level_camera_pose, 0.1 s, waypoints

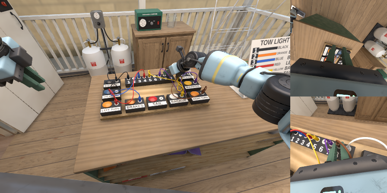R 128 405 578, -46 70 56, 78 2 62, 12. L -335 237 277, 2 96 27, -36 -24 90, 21. Base. Head 5 47. Camera 1347, 0 73 68, 100 0 0
R532601395454570556578502562012 L416559319502596527464476590021 B500500500 E500500

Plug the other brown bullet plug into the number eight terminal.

R532602395455570556579502562000 L416559319502596527465476590021
